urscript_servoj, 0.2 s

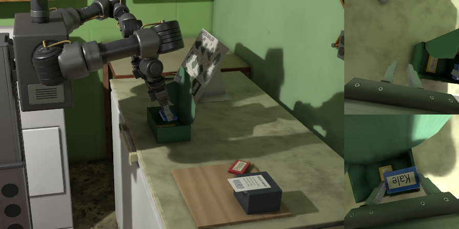R joints 103 4 -112 109 -72 -12 16, 510 -50 110, 30 -1 -95, -3 -100 1, 84. L joints 101 36 -109 127 -66 -22 -3, 506 193 123, 37 -14 -92, -4 -99 14, 30. Torso joints 836. Base. Camera 43 -1754 870, 25 88 -40, 96 -27 1
servoj([1.7961, 0.0721, -1.9474, 1.9042, -1.2490, -0.2040, 0.2732]) # right
rq_move(60) # right
servoj([1.7589, 0.6292, -1.9014, 2.2142, -1.1442, -0.3883, -0.0554]) # left
rq_move(186) # left
set_torso([0.836])
set_base([0.000, 0.000, 0.0000])

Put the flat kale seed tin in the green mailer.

servoj([1.7610, -0.0527, -1.9579, 1.7708, -1.2311, -0.1969, 0.2713]) # right
rq_move(70) # right
servoj([1.7546, 0.6286, -1.9024, 2.2116, -1.1416, -0.3920, -0.0586]) # left
set_torso([0.838])
set_base([0.000, 0.000, 0.0004])
